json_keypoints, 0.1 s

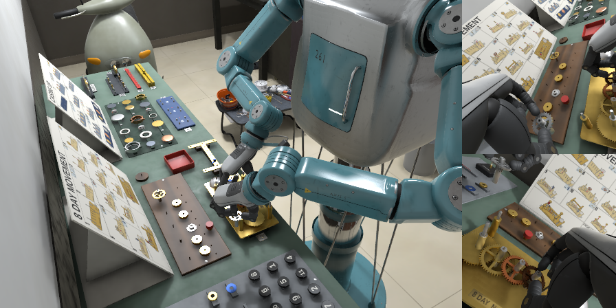R 374 -24 47, 6 16 -99, 100 0 6, 9, tips 17 30 106, 18 64 108, 6 43 74. L 448 118 120, -11 -12 -99, -73 68 0, 14, tips 17 -27 107, 18 -65 108, 6 -45 63. Base. Camera 692 640 717, -34 -73 -59, -89 45 -4
{"right": {"points": [366.5, -43.5, 165.2, 359.1, -24.4, 46.0, 388.2, -24.3, 47.8], "thumb": [17.1, 29.6, 105.8], "index": [17.8, 64.2, 107.5], "middle": [6.1, 43.3, 74.1]}, "left": {"points": [461.5, 131.9, 238.5, 435.9, 129.4, 120.1, 460.6, 106.7, 120.0], "thumb": [17.3, -26.5, 106.9], "index": [17.7, -65.4, 108.5], "middle": [6.2, -44.8, 63.1]}, "base": [0.0, 0.0, 0.000]}

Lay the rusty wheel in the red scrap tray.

{"right": {"points": [366.6, -43.6, 165.1, 362.2, -24.5, 46.2, 385.0, -24.2, 47.6], "thumb": [17.1, 33.6, 105.8], "index": [17.8, 59.3, 107.6], "middle": [6.1, 43.4, 74.3]}, "left": {"points": [461.6, 132.0, 238.4, 441.0, 124.9, 120.0, 455.7, 111.3, 119.9], "thumb": [17.1, -29.0, 105.2], "index": [18.0, -60.3, 106.4], "middle": [6.2, -44.9, 63.1]}}
